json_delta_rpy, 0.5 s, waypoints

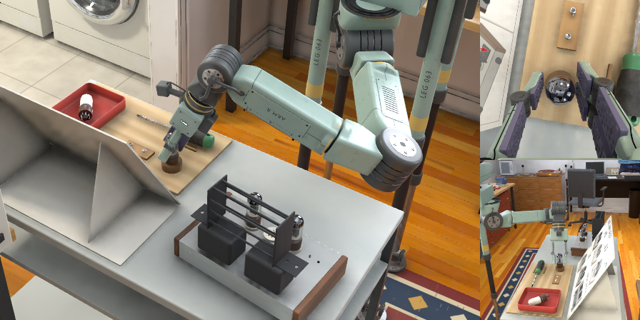R 630 -261 62, 4 -42 -91, -100 -9 0, 39. Base. Camera 1631 356 1037, -69 -32 -65, -45 89 4

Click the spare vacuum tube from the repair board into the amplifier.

{"arm": {"position": {"x": 0.0, "y": -0.1, "z": 0.0}, "rotation": {"roll": 0.1, "pitch": 0.0, "yaw": 0.4}, "grip": 0.16}, "base": {"forward": 0.1, "left": -0.4, "turn_left": 0.0}}
